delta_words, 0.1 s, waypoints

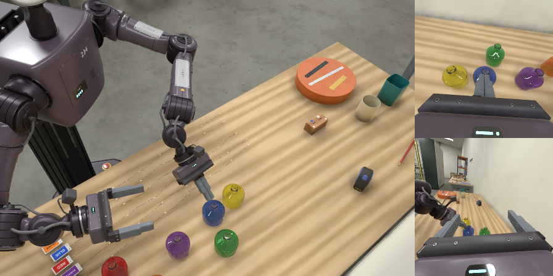R -130 737 377, 95 7 31, 31 -26 -91, 110. L 27 932 515, 50 64 -58, -76 0 -65, 0. Camera 1023, 2 79 62, 100 -2 0

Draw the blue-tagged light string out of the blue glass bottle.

R right 0 tipaway 0 L up 4 tipaway 0 open 2
